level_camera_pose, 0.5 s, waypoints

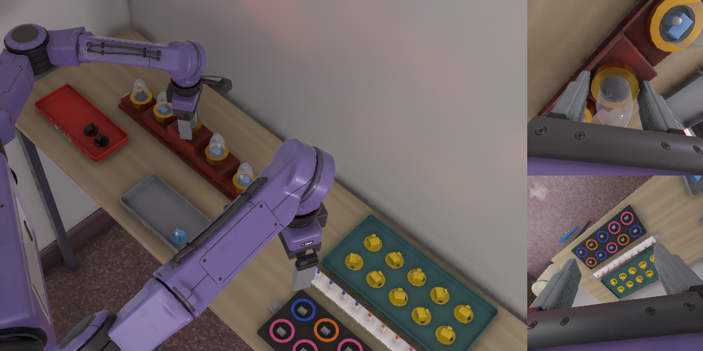R 80 907 533, 0 100 0, -34 0 94, 94. L -123 1224 1076, 0 100 0, -16 0 -99, 62. Base. Camera 1323, 4 80 60, 100 -5 0
R520727383500600500466500594094 L469806519500600500484500401062 B500500500

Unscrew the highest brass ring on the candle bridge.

L470806519500600500497500400045
